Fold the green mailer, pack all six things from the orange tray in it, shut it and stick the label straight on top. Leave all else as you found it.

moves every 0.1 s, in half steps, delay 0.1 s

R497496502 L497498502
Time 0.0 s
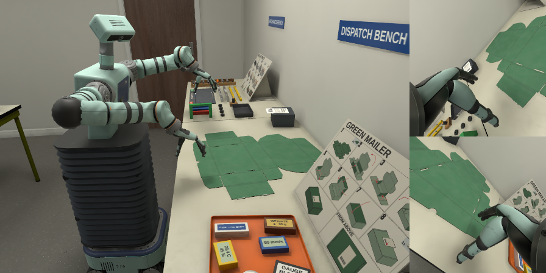C525 R479625487500600499600500500081t513490603i518589604m503590605e396564444 L495592591500600500400500500081t513510603i518411604m503410605e460565663

B500496500
B501487501
B503475502
L500496490 B504463503
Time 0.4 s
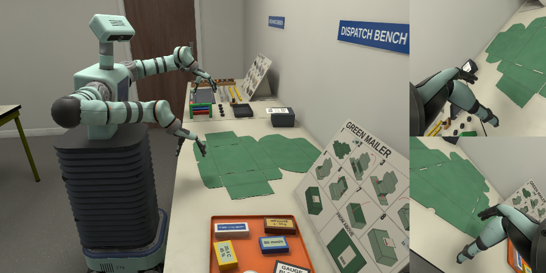C525 R479624485500600499600500500081t513490603i518589604m503590605e397564442 L495593589500600500400500500081t513510603i518411604m503410605e460565661

B505453504
B506445505
R496498495 B507440506
B507438506
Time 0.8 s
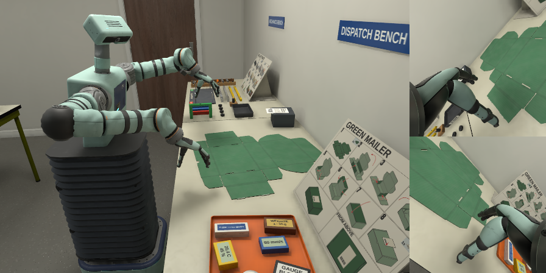C525 R483625463500600500600500502081t513490603i518589604m503590605e400564423 L497592567500600500400500499081t513510603i518411604m503410605e462565642

B506438505
B506442505
B506448504
B505456503
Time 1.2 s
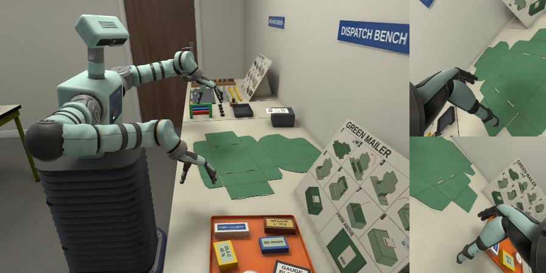C525 R488625438500600500600500503081t513490603i518589604m503590605e406564397 L500592542500600501400500497081t513510603i518411604m503410605e463565617

B503465503
B502477502
hold
hold
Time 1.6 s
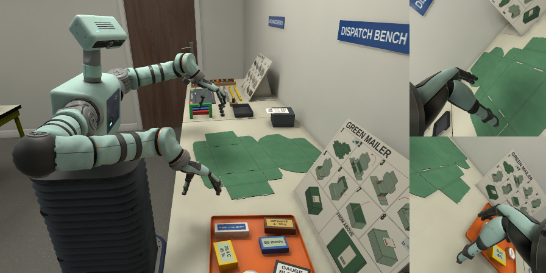C525 R490625426500600500600500504081t513490603i518589604m503590605e409564381 L502592530500600501400500497081t513510603i518411604m503410605e464565603

hold
hold
hold
hold
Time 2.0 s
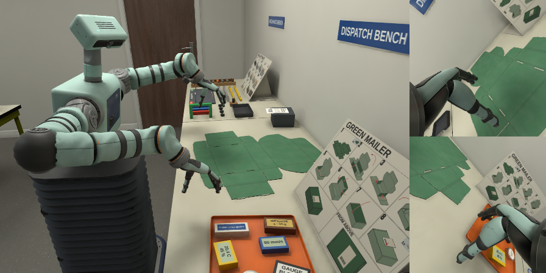C525 R490625428500600499600500504081t513490603i518589604m503590605e409564381 L501592532500600500400500497081t513510603i518411604m503410605e464565603

hold
hold
hold
R497492502 L497492502e499490498
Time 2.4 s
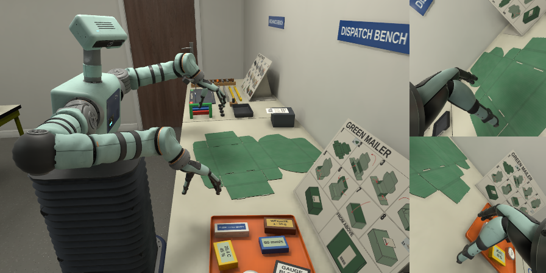C525 R490625427500600499600500504081t513490603i518589604m503590605e409564381 L502592531500600500400500497081t513510603i518411604m503410605e464565602

R497480500e499492498 L496480501e490454503
R496462498e496482498 L494464499e481422505
R494448499500500497500e494476499 L493448501500500497500e477414503
R493450501e496478498 L494448502e480428500
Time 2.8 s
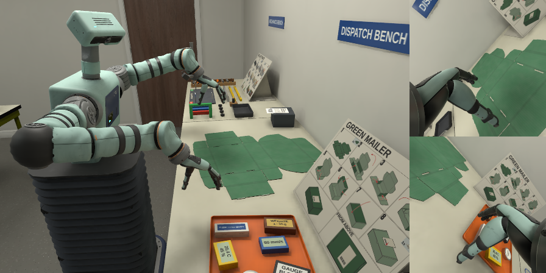C525 R490620427500600500600500504081t513490603i518589604m503590605e408561381 L501587531500600501400500497081t513510603i518411604m503410605e462555603

R497456502e499484498 L498456504e482442499
R498462501e502488499 L501462504e484450499
R500462503e502484499 L500462503e485450497
R498456501e500478500 L498458501e485444497
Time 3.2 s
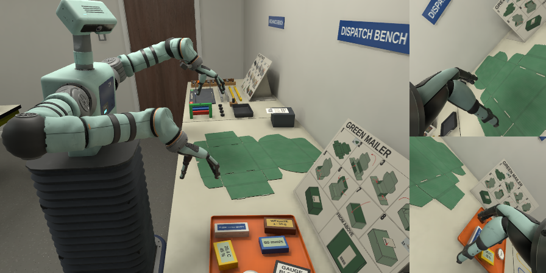C525 R490610427501600500600499504081t513490603i518589604m503590605e407555381 L501577531501600501400501497081t513510603i518411604m503410605e458540603

R497458500e501478502 L498462501e486448495
R498464501e503480500 L498464501498500501500e489454496
R498468501498500501500e504480502 L500468503e489456496
R500476503e504484502 L500480503e492462496
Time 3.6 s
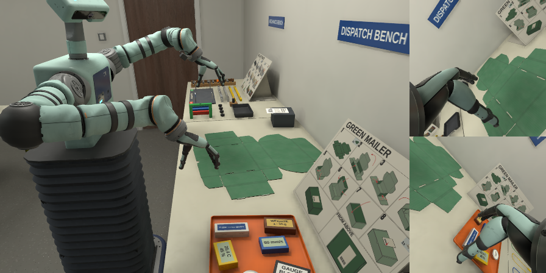C525 R490602427501600500600499504081t513490603i518589604m503590605e407549381 L501569531500600500400500497081t513510603i518411604m503410605e455528602

Re504494502 Le496480495
R498498501 L500498503500500500500
hold
hold
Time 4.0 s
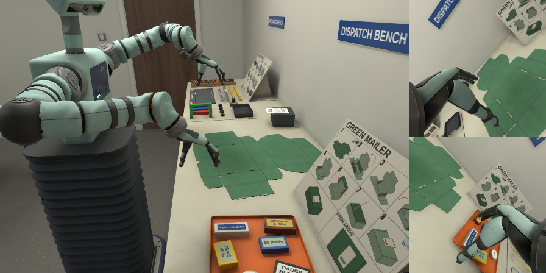C525 R490601427500600499600500504081t513490603i518589604m503590605e407547381 L501569531500600500400500497081t513510603i518411604m503410605e453523601

L497494502
hold
Ri499500500m500492500
Ri497500500m500471494
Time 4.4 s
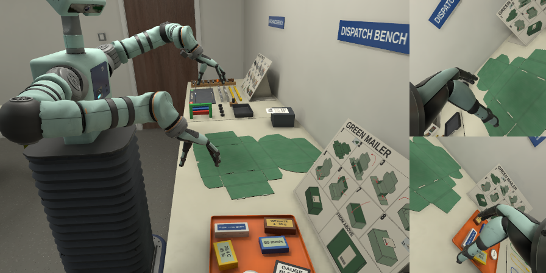C525 R490601427500600499600500504081t513490603i518589604m503589605e407547381 L502568531500600500400500497081t513510603i518411604m503410605e453523601

Ri496500500m501453476
Ri496500500m502457464
Rm502475466
hold
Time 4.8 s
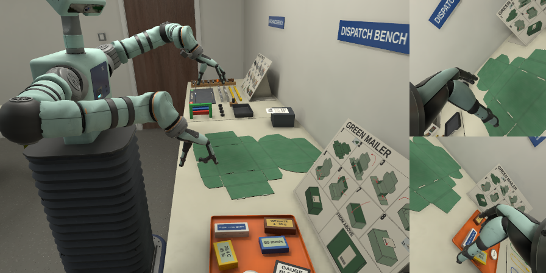C525 R490601427500600499600500504062t513490603i514589604m505541578e407547381 L502568531500600500400500497081t513510603i518411604m503410605e453523601

hold
Rm500499495
hold
L503498498499504498500
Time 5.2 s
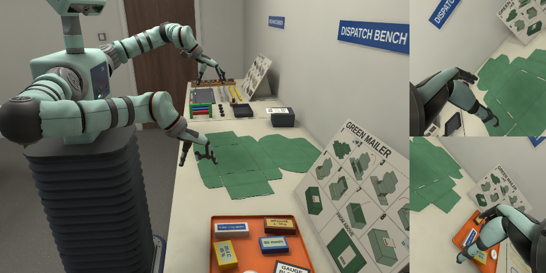C525 R490601427500600499600500504060t513489603i513588604m505537564e407547381 L502568531500600500400500497081t513510603i518411604m503410605e453523601

L517498489496508495500e512532496
L535500483492512493500e518562494
L552508485491516492500e521590491
L568516496490514490500e517610489
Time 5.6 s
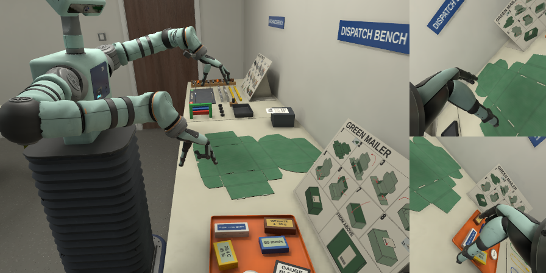C525 R490601427500600499600500504060t513489603i513588604m505536563e407547381 L508568528503600497400503504081t513510603i518411604m503410605e455530601

L580534522489506489500e508632491
L588560558491498492500e494648492
L583596598494490499500e477658493
L566634631499482506500e458654492
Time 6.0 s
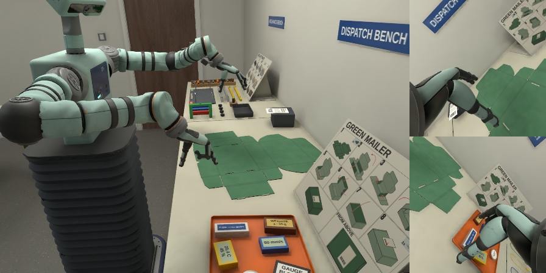C525 R490601426500600499600500504060t513489603i513588604m505536563e407547381 L526579535507599490400508507081t513510603i518411604m503410605e457556598

L536666651505476514500e444644490
R497496502 L501682656510476523500e437626491
L470678642512478526500e437604491
L456650613511484524500e445576492
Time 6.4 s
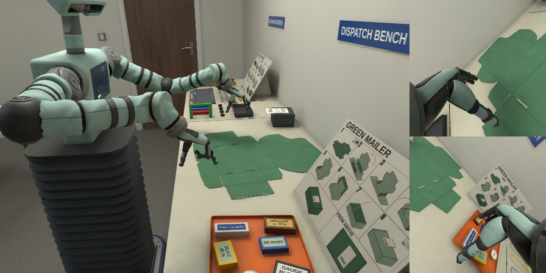C525 R490601427500600499600500504060t513489603i513588604m505536563e407547381 L531615567494600493401493491081t513510603i518411604m503410605e446587597

L457604576506490518500e461548492
L472554539505494509500e481524495
L490516513
hold
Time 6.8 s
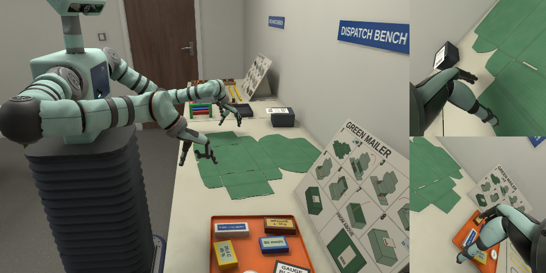C525 R490601427500600499600500504060t513489603i513588604m505536563e407547381 L524635580483598496403482484081t513510603i518411604m503410605e437599596

hold
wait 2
L497496502
L497494502
L497494502
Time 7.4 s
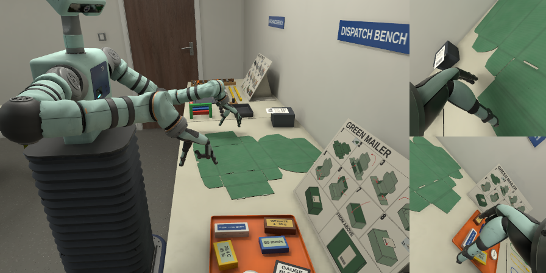C525 R490601427500600499600500504060t513489603i513588604m505536563e407547381 L524635580483599497403483484081t513510603i518411604m503410605e437599596

L497494502
hold
hold
hold
R503494500
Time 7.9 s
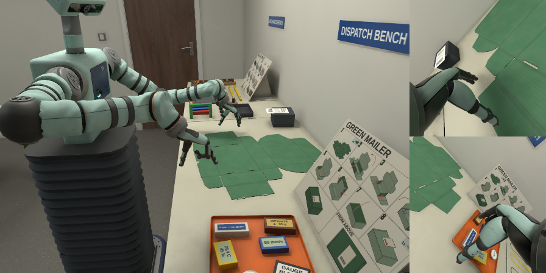C525 R490601427500600499600500504060t513489603i513588604m505536563e407547381 L524634581483599497403483484081t513510603i518411604m503410605e437599596

R523488497501500494500
R554482491500500487500
R583476486500502480500e538558513
R607470481500504474500e551578524
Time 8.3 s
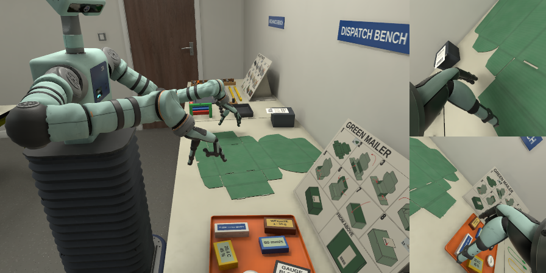C525 R499598425506600500600494504060t513489603i513588604m505536562e410550382 L523634581483599497403483484081t513510603i518411604m503410605e437599596

R618474477500506474500e565586538
R624486477500510480500e578588556
R622504484499510486500e586588575
R611532503499508493500e589582593
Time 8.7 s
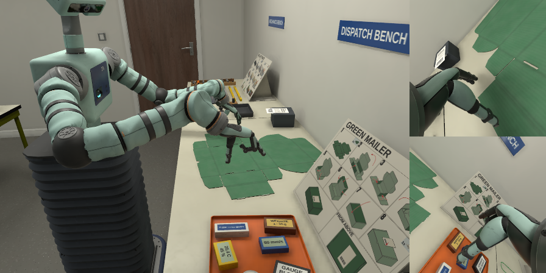C525 R526595420521598500598479499060t513489603i513588604m505536562e424567390 L524634580483599497403483484081t513510603i518411604m503410605e437599596

R596560527500506503500e587572610
R576584555500500513500e583560623
R553600585499494521500e572544629
R530606611497488525500e561528628
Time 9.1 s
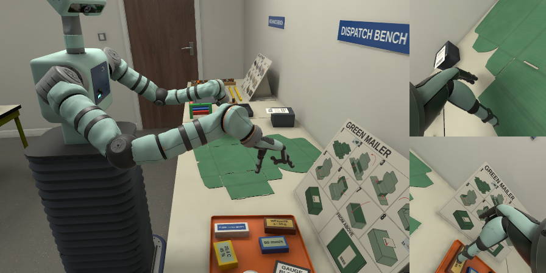C525 R545610428514599501599486498060t513489603i513588604m505536562e442582413 L524634581483599497403483484081t513510603i518411604m503410605e437599596

R507600624496482528500e547516620
R490586621497480525500e534508606
R481566603496480521500e523502586
R482544575497484515500e516496561
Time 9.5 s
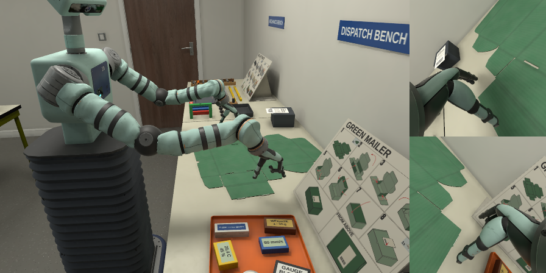C525 R546631454493600500599507511060t513489603i513588604m505536562e452587438 L524634581483599497403483484081t513510603i518411604m503410605e437599596

R486522541499492508500e510494533
R493504513
R496496501
hold
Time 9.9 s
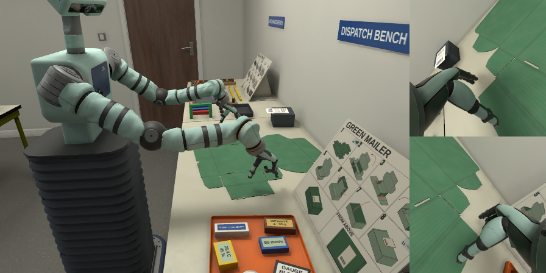C525 R544636461488599498598512517060t513489603i513588604m505536562e454587446 L524634581483599497403483484081t513510603i518411604m503410605e437599596

hold
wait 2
R494494499
R493492498
hold
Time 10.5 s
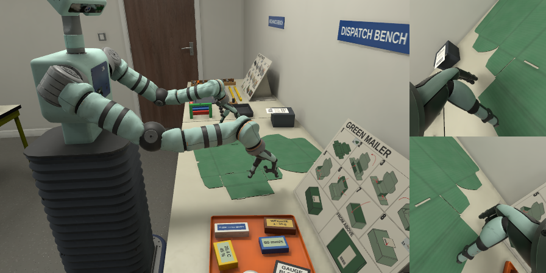C525 R544635461488599498598512516060t513489603i513588604m505536562e454587446 L524634581483599497403483484081t513510603i518411604m503410605e437599596

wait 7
L496496498
hold
hold
hold
R496516501 L496518498
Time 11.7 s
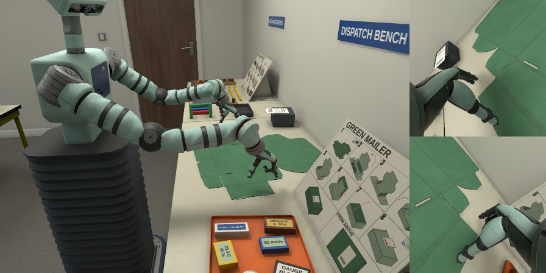C525 R544635461488599498598512516060t513489603i513588604m505536562e454587445 L523634581483599497403483484081t513510603i518411604m503410605e437599596

R494536499 L496538498
R494538499499500498500 L496538498
R496528501 L496530498
R494520499 L494522499
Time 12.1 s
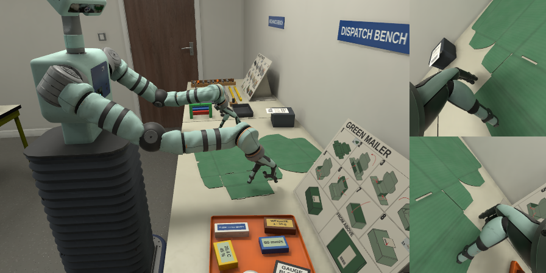C525 R543642461488599498598512516060t513489603i513588604m505536562e453588446 L523641580483598497403483484081t513510603i518411604m503410605e436600595

R494516499 L494516499500500500500
R496508501 L497508500
L497506500
hold
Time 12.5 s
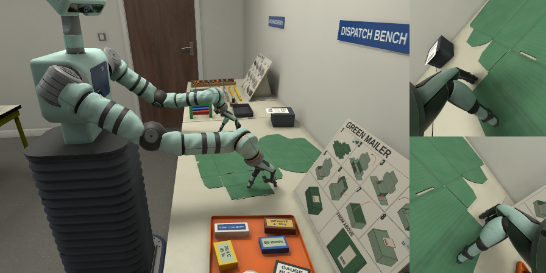C525 R543645461489599498598511516060t513489603i513588604m505536562e454587447 L523644580484599497403484483081t513510603i518411604m503410605e435601595

Ri500501500
R494500499 L494504499
R473500498 L479504499500502503500m500500501
R450500498500502503500i501501500 L462504499
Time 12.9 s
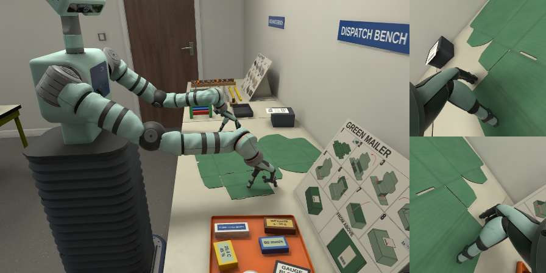C525 R543646461489599498598511517061t513489603i512589604m505536562e453588447 L523644580484599497403484483081t513510603i518411604m503410605e435601595

R436500496 L450504498500504503500m500504502
R431498495501504502500i501496502 L446504499m500506502
R429498497 L446504499499504506500m500507502
R432498497500504503500i500495502 L446504499m500508502
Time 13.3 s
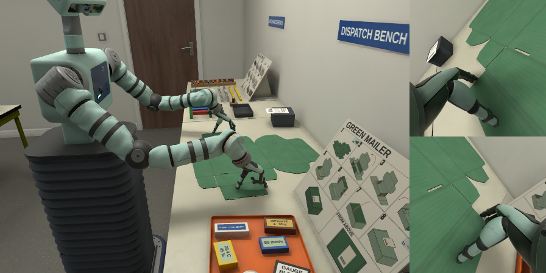C525 R531646460489599498598511514062t513489603i513593602m505536562e441601441 L514644580485599498402485486081t513510603i518410604m503406604e427607598

R434500496500504503500i500495502 L446504499499504506500m500509502
R434500496500504503500 L449504499
R432500497 L449504499499504506500m500508502
R432500497500504503500 L446504499i500501501
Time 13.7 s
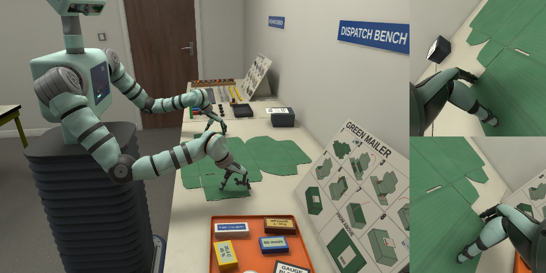C525 R517646459489599498599511512061t513489603i513590603m505536562e429611437 L503644579485599499402485488081t513510603i518410604m503409605e418611600

R432500497i500496501 L446504499498504504500m500507502
R434498496500502503500 L448504498
R434500496500504503500 L448504498499504506500i500499500m500506501
R435500497 L449504499499504506500
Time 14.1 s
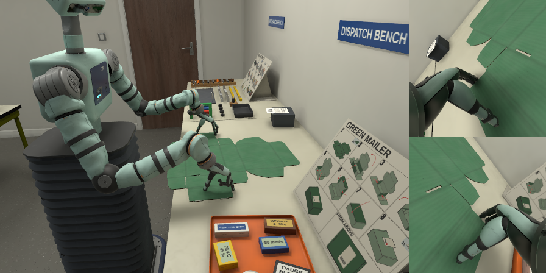C525 R503645458489599498599511509060t513489603i513589604m505536562e416617435 L493644579485599499402485491081t513511603i518413605m503411606e409615603

R435500497500504503500 L447504500499504506500i500498499
R434500496 L448504498
R436500496500504503500 L450504498501502504500m500504501
R445498497 L456504499500504503500m500503501
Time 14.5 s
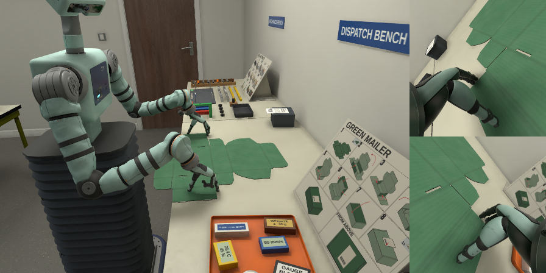C525 R489645458489599499599511507061t513489603i513589604m505536562e404621434 L482644578484599499401484494081t513511603i518411604m503412606e400617604

R468498497 L473504501
R489500499i501497501 Lm500502500
R497500500 L497504500499500506500
hold
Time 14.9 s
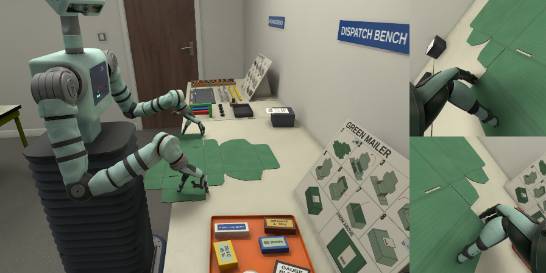C525 R482645457489599499599511505060t513489603i513588604m505536562e398622434 L476644578485599500401485495081t513511603i518411604m504411605e395618605

hold
Ri501497501
R500486500t500505501i500491500 L499490498m500502501
R506456501t500509500i500484491 L504464495497500502500
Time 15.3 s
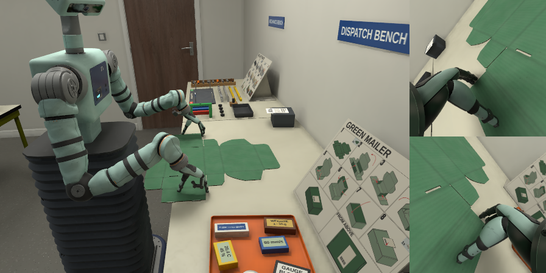C525 R482645457489599499599511505060t513489603i513588604m505536562e397622434 L477644578484599500401484495081t513511603i518411604m503411605e396618605

R522432508501498502500t500511496i499484487 L497452480488500497500m500499500
R546428523500494503500t500513490i500490488 L475470451473498491500m500497500
R567436537498490504500t500512487i500498494 L458490429461498485500
R578450548499488506500t500510492i500500499 L452500421457498483500
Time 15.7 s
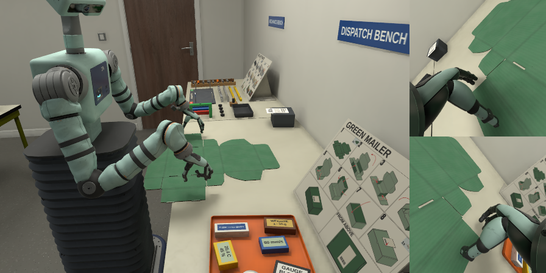C525 R488634460487599499599513507038t513502601i513569593m505536562e408620437 L475638572487598489401486496081t513511603i518411604m503412605e395619603

R584460554499486506500t500509500i501490497m500500498 L450504420457498483500
R587464554499486506500t500500499i500499500m500501500 L450506420457498483500
R589468553499486506500t500505497i501495499m500500499 L450506422458498485500
R591472549500486503500t500512494i501492498m500500498 L453508425458498485500
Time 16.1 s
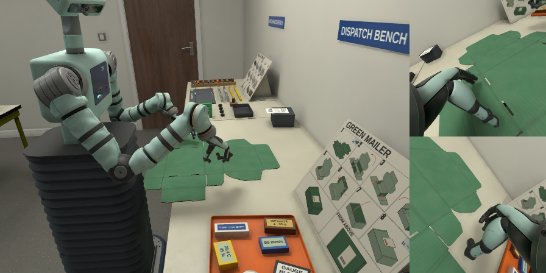C525 R506625471482598496597518517025t513512594i514563590m505536561e430611445 L465638553499591458400498497081t513511603i518411604m503410606e376622596

R595478538500490500500t500498498i500503500m500500501 L462512438465498487500
R601490526500494500500t500496500i499505501 L476522463478498492500
R597500514t500492500 L488528484
R582504505 L495530494
